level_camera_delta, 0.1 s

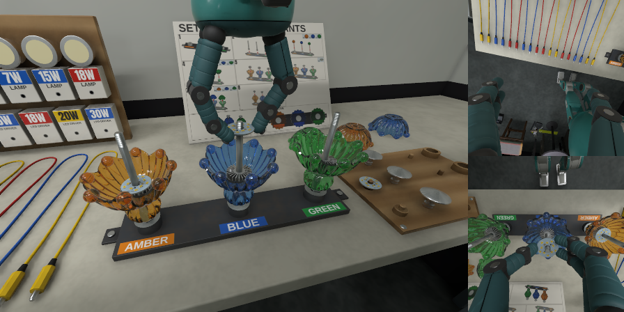R 10 89 212, 1 100 -1, -96 0 -28, 25, tips 0 -21 145, 12 21 147, -12 22 147. L -424 -49 13, 0 100 0, 93 0 37, 126, tips 0 75 145, 12 -74 147, -12 -74 147. Base. Head -18 32. Camera 243, 0 53 85, 100 0 0

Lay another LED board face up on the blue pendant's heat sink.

R500523500500500500485t500509497i500493498m500493498 L500500500 B500500500
